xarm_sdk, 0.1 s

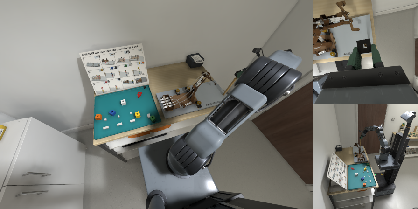R 355 -493 229, 53 -1 -85, -1 -100 1, 29. Base. Camera 8 145 682, 54 -17 -82, -30 -95 0
arm.set_servo_cartesian([355.1, -492.8, 229.3, 179.6, -32.0, -0.3])
arm.set_gripper_position(260)
base.move(0.0, 0.0, 0.0)

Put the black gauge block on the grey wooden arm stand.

arm.set_servo_cartesian([355.1, -492.9, 224.2, 179.6, -32.0, -0.3])
arm.set_gripper_position(3)
